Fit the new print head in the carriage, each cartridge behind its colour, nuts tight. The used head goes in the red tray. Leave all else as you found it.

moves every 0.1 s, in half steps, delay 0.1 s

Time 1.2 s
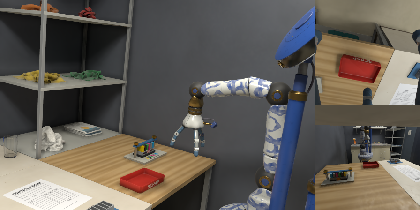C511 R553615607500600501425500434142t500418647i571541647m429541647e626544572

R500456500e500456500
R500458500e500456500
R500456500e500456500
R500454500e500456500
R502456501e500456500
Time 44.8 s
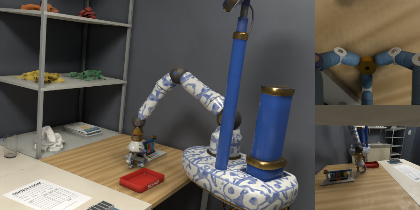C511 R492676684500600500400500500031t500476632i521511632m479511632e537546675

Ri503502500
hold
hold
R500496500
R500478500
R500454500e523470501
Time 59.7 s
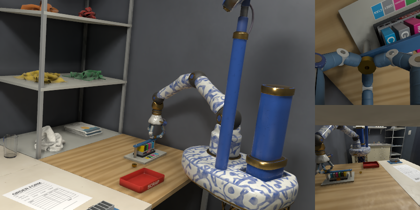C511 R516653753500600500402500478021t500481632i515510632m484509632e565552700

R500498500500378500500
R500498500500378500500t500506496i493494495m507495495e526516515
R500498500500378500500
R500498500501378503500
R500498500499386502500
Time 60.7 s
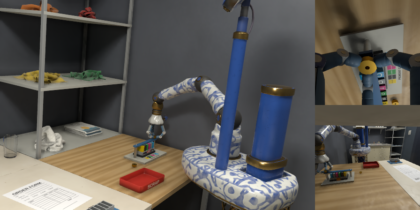C511 R516653753500600500531500405021t500482632i515510632m484509632e573558706

R500498500500516500500t500501499i498498499m502498499
R500498500500556500500t500499500i501500500m499500500
R499498502500598500500t500499500i501501500m499501500
R500498500500620500500t500498499i501501499m498500499
R500500500498622499500i501501499m498501499
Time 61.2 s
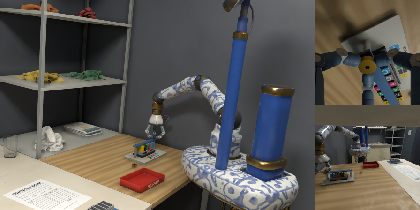C511 R516653753500600500494500400024t500480632i517510633m483511633e572556705

R501500498498622499500t500498500
R498500499499622497500t500499500i501501500
R500498500501624498500
R500500500501624498500t500500501e482492488
R500500500500622500500
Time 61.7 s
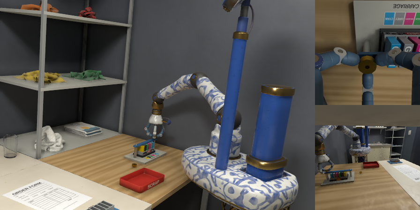C511 R516653753500600500404500472028t500478631i519511632m481511632e565552700

R500500500498622499500
R500498500498622499500
R500500500500622500500
R500500500501622498500t500499500
R501500498501622498500
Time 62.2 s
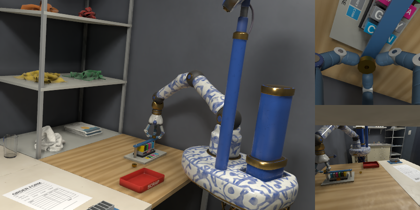C511 R516653753500600500424500565028t500478633i519511632m481511632e560551698

R500498500500622500500
R502498501500624500500
R502500501498622499500
R500500500498622499500
R500500500501622498500
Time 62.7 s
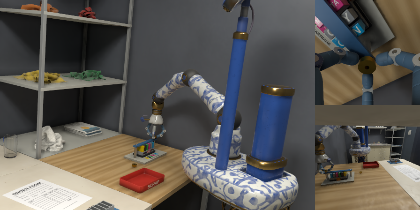C511 R516653753500600500524500597029t500477633i519511632m481511632e553550693

R500500500501622498500
R500500500501622498500
R500500500501622498500
R501500498500622500500
R501500498500614500500
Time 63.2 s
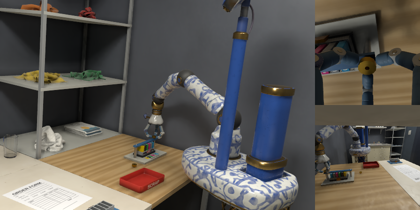C511 R516653753500600500598500522029t500477633i519511632m481511632e547551689

R500500500500574500500
hold
R500498500500504500500
hold
Rt500503500i498498500m502499500
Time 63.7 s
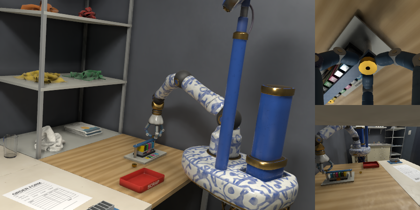C511 R516653753500600500595500467029t500477633i519511632m481511632e544552687

Rt500505500i496497500m504497500
R500500500500498500500t500505500
R500500500500494500500t500504500i499499500m504497500
R500500500500484500500t500500499i498499499m502499499
R500500500500446500500t500503497i494497496m505497496
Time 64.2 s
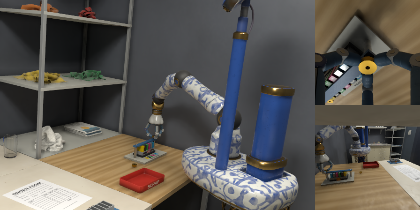C511 R516653753500600500595500469023t500481633i517510633m483510633e544552687

R500500500500406500500t500505496i492495494m507496494
R500500500500384500500t500504497i494496496m506497496
R500498500500378500500t500504498i494495496m507498496
R500498500499376502500t500505498i493495496m508497496
R500498500499376502500t500505497m509497495e533494522
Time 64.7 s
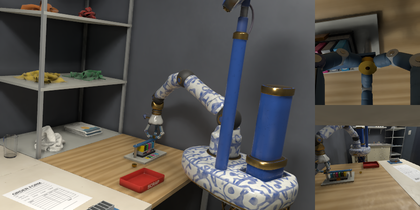C511 R516653753501600500589500546021t500481632i516510632m483509632e548551690

R500498500499378502500i493495495
R500498500501378503500
R500498500501378503500
R500498500500378500500
R500498500500378500500
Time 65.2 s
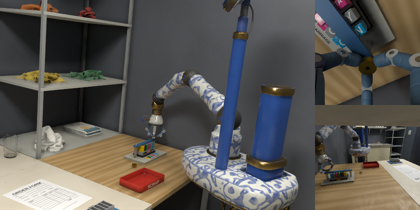C511 R516653753500600500498500600021t500481632i516509632m484509632e556550694

R500498500500378500500
R500498500499378502500
R500498500499378502500
R500498500500376500500
R498498499500378500500
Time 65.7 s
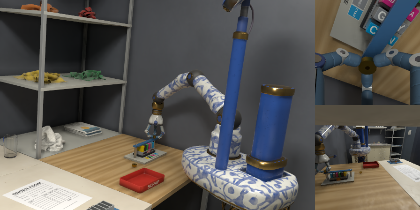C511 R516653753500600500410500543021t500481632i516509632m484508631e562551698

R498498499499378502500
R498498499499378502500
R500498500502378501500i493495495m508498495
R500498500502378501500
R500498500500378500500
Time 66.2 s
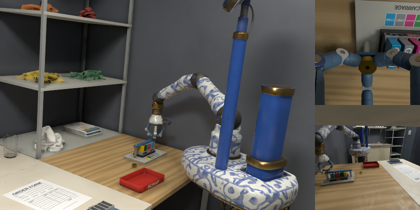C511 R516653753500600500421500439021t500481632i516509632m484508631e568553702

R498498499500376500500
R498498499499376502500
R500496500499386502500
R500496500500428500500
R500498500500472500500
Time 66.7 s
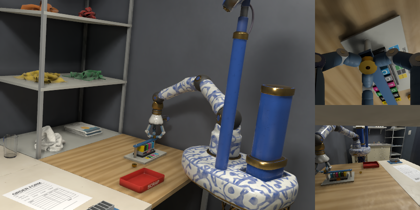C511 R516653753500600500524500403021t500481632i517509632m485509631e573557705

hold
hold
R500498500500504500500t500504498i494496496m506498497
R500498500500514500500t500501499i498499499m502499499
R501498498500554500500t500499500i501500500m499500500e498494496
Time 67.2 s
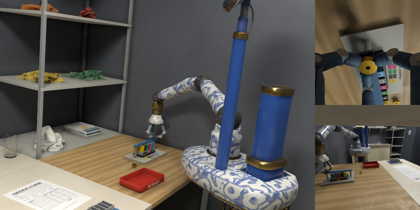C511 R516653753500600500529500404021t500481632i517509632m485509631e573558706

R501498498500596500500t500498500i501501500m499500500
R500498500501618498500t500498500i501501500m498500500
R498498499501622498500
R500500500498622499500m499500499
R500500500498622499500
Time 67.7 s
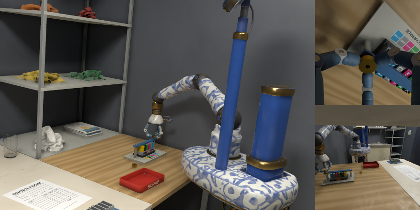C511 R516653753500600500442500418026t500478632i519510632m482510632e568554702

R500500500501622498500
R500500500501624498500
R502498501500624500500i500501500m499501501e483492489
R500498500500622500500
R501500498498622499500
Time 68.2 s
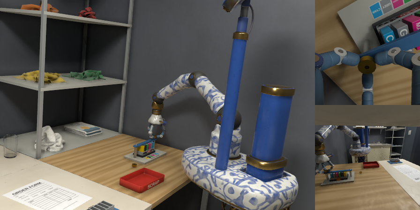C511 R516653753500600500401500516027t500478632i519510632m482511631e563551699

R498500499498622499500t500499500
R500500500500622500500
R502500501501622498500
R502498501501622498500
R500498500500622500500t500500501
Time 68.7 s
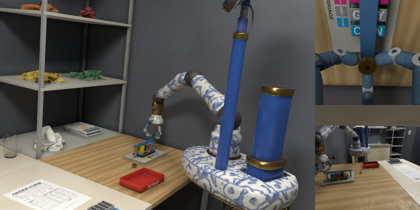C511 R516653753500600500459500591028t500478632i519511632m481511632e557550696

R500500500500622500500m499500501
R500500500500622500500
R500500500499622497500
R501500498499624497500
R500500500501624498500
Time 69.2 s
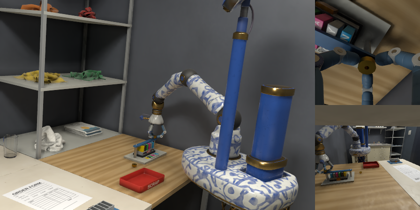C511 R516653753500600500563500577028t500478633i519511632m481511633e551551691

R500500500500622500500
R500500500500622500500
R500500500501614498500
R501500498501574498500
hold
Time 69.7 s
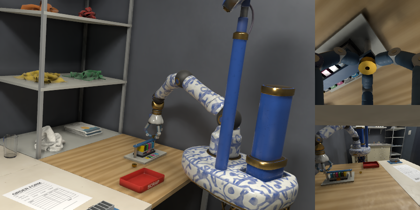C511 R516653753500600500596500472028t500478633i519511632m481511633e544552687

hold
hold
Rt500503500i498499500m503499500
R500498500500498500500t500505500i496498500m505497500
R500498500500494500500t500505500
R500500500500484500500t500501500i496498500m500500499
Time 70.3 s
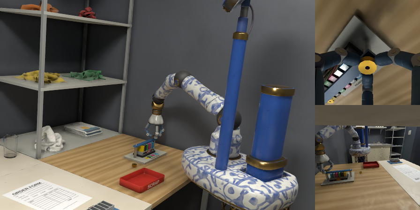C511 R516653753500600500595500468025t500480633i517510632m482510633e544552687

R500500500500446500500t500501498i497498498m504498497
R500500500500404500500t500504497i494496496m508496495e525492516
R500500500499382502500t500506496i493494494m510495494
R500498500499378502500i493494494
R497498501499378502500
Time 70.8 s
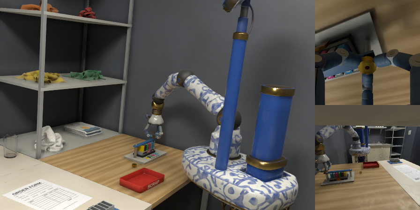C511 R516653753500600500596500526021t500481632i515510632m484509632e548551689

R498498499500378500500
R498498499501378503500
R500498500499378502500i494494495
R500498500499378502500
R498498499500378500500
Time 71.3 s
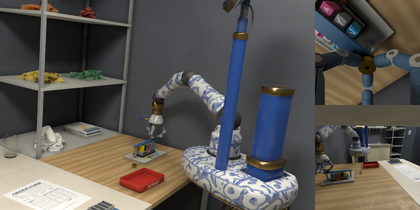C511 R516653753500600500520500598021t500481632i515510632m484509632e554550694

R498498499500378500500
R498498499499376502500
R501498498499378502500
R501498498501378503500
R501498498500378500500
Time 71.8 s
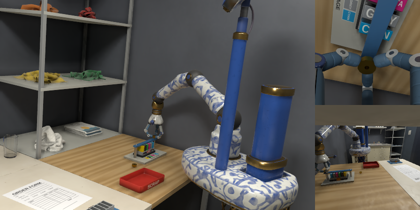C511 R516653753500600500421500562021t500481632i515510632m484509632e560551698

R500498500500378500500
R500498500500378500500i494493495
R500496500499378502500
R500498500499378502500
R501498498501378503500
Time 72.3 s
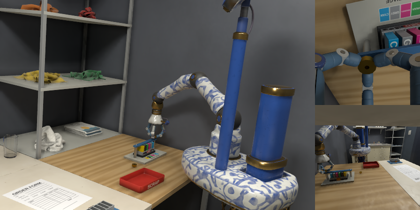C511 R516653753500600500415500448021t500481632i516509632m485509632e567554702

R500496500501376503500m506495496
R500498500500376500500
R502498501500378500500
R500498500499386502500e525516514
R499496502501426503500
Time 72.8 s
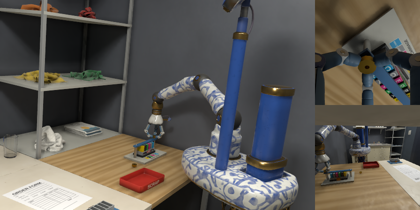C511 R516653753500600500508500400021t500481632i516509632m485509632e573557705

hold
R499498502500496500500
hold
hold
R499498502500504500500t500504497i495494496m505496497
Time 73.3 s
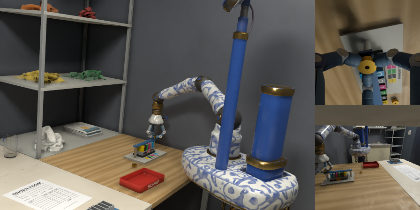C511 R516653753500600500530500405021t500481632i516509632m485509632e574558706

R499498502500516500500t500502499i498498499m502499499
R499498502500556500500t500499500i501500500m499500500
R500498500501598498500t500498500i501501500m499500500
R500498500501620498500t500498500i501501500m498500500
R500500500498624499500t500498500i501501500
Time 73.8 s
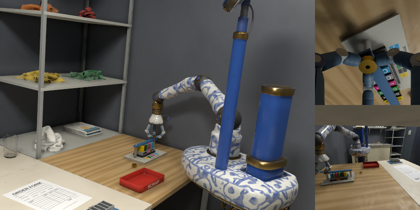C511 R516653753500600500483500401024t500479632i518510633m483510633e571555704

R500500500498624499500
R500500500500622500500i500501499
R500498500501622498500m499500499
R501498498498622499500
R498500499498622499500i501500500e482494488
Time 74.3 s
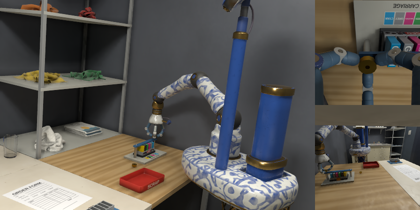C511 R516653753500600500404500471027t500478632i518511632m482511632e565552700

R500500500501624498500m499501500
R502500501501624498500
R500500500500622500500
R500500500500622500500i500500501
R500498500498622499500
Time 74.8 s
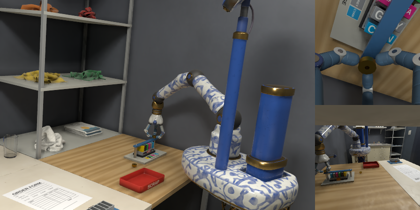C511 R516653753500600500424500565028t500478632i519511632m481511632e560551697

R500498500498622499500
R500500500501622498500
R500500500501622498500
R500500500500622500500
R500500500500622500500
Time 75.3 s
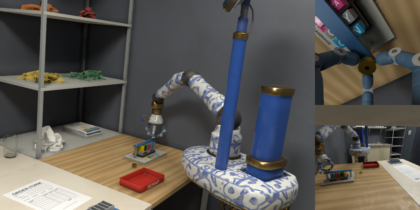C511 R516653753500600500524500597028t500478632i519511633m481511632e553550693

R501500498501622498500
R501498498501622498500
R502498501500622500500
R500500500500622500500
R500500500498616499500e483508489
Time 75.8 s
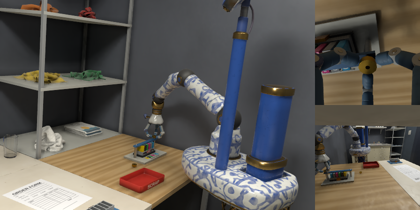C511 R516653753500600500598500522028t500478632i519511633m481511632e547551689

R500500500499574497500
R502500501501528498500
R500500500
hold
Rt500503501i497499500m502499501
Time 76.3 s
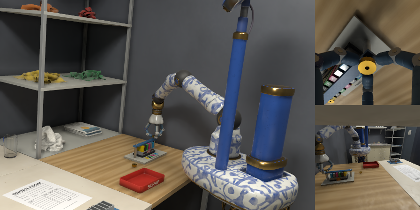C511 R516653753500600500594500467028t500478632i519511633m481512632e544552687

Rt500505501i495497500m504497501
R500500500500498500500t500505500m504497500
R500500500500494500500t500502500i500500499m505497500
R500500500500484500500t500501498i497498497m503498497
R500500500499446502500t500503496i493496495m506497495
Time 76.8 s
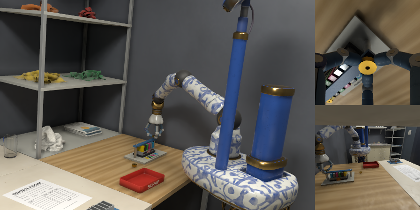C511 R516653753500600500596500473023t500481633i517510633m483510634e544552687

R500500500499406502500t500504497m506496495
R500498500500384500500m507497496
R501498498500378500500t500505497i493496496m508497495
R501498498499376502500i492495496m509496495
R500498500499378502500t500506497i492495495
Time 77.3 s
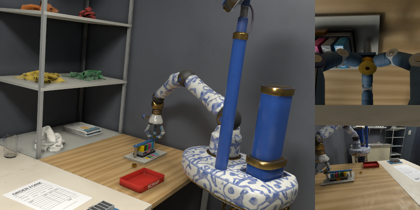C511 R516653753500600500576500565021t500482632i516509632m484509632e550551691

R500498500499378502500
R500498500499378502500
R500498500501378503500t500505497
R500498500502378501500
R500498500500376500500
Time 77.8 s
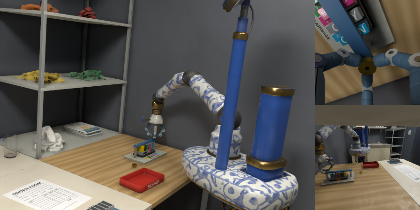C511 R516653753500600500487500599021t500482632i515509632m483509632e555550694

R500498500500376500500
R500498500499378502500
R500498500499378502500
R500498500499378502500
R500498500500378500500
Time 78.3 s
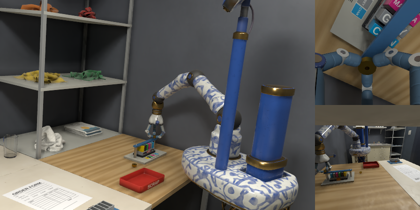C511 R516653753500600500402500522021t500481632i516508632m484509632e563551699

R500498500500378500500e528512519
R499498502500378500500
R499498502499378502500
R500498500499378502500
R500498500499378502500
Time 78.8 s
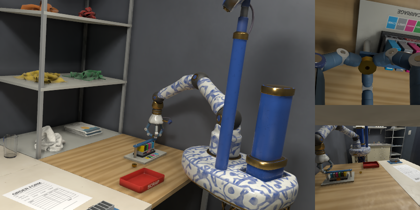C511 R516653753500600500428500431021t500481632i516508632m484509632e568554702

R498498499501378503500
R498500499502376501500
R500498500500384500500
R498494499500426500500
R498492499
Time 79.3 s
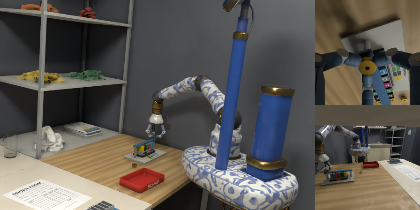C511 R516652753500600500525500403021t500481632i516508632m484509632e573557705

R500494500500496500500
R500498500
Rt500504498i494499497m506497496
hold
hold
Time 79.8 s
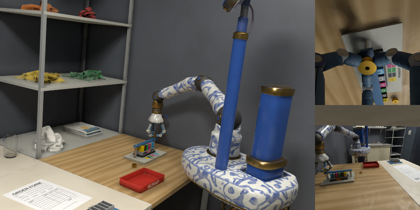C511 R516651753500600500530500405021t500481632i516509632m484509632e573557705

hold
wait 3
R501486498
R502474497500502500500
R509472494500516500500
R517478489500536500500
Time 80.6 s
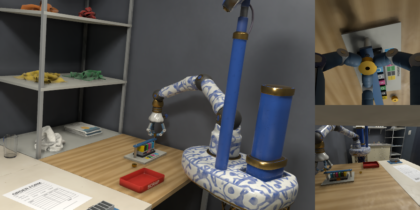C511 R516649753500600500529500404021t500482632i516509632m484509632e574555705

R530490479500564500500
R543498471500588500500
R549502465498600499500i493497496m508496495
R547504464498602499500t500505498i492496496
R547504464498602499500t500505497i491496495m509495494e514456475
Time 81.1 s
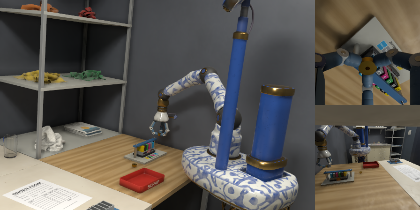C511 R526647746500600500461500408021t500482632i516509632m484509632e579541699

R549504465498602499500
R548504467498604499500
R545508467499604497500
R539512470499602497500
R536518474498598499500
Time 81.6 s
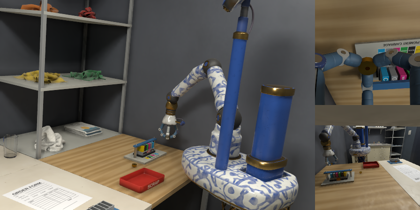C511 R537649738500600500405500468021t500482632i516509632m484509632e579533693

R534532477500576500500
R533548479500550500500
R523568484498524499500
R510580492498508499500
R502580497
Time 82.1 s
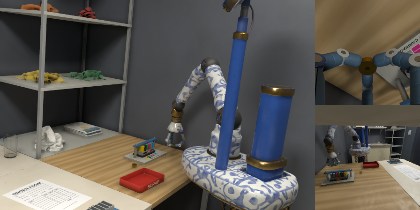C511 R545662732500600499404500527021t500482632i516509632m484509632e575536694

R501570498
R503550499
R500532500
hold
Rt500503498i494498497m506497496
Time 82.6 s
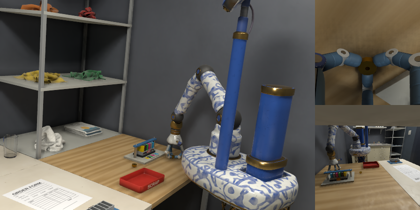C511 R546676731500600499404500527020t500482632i516509632m484509632e572544699

R500500500
Rm506497497
Rt500502499i496499498m505498498
Rt500501499i498499499m502499499
Rt500499500i501500500m500501500
Rt500499500m499501500
Rt500498500i501501500m498501500
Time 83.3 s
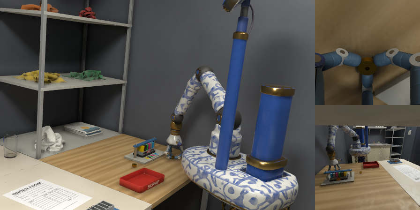C511 R546676731500600499404500526023t500480632i517509632m483510632e572544699

Rt500497500i502502500m498501500
Rt500494500i506504500m495503500
Rt500494500i507504500m495503500
hold
hold
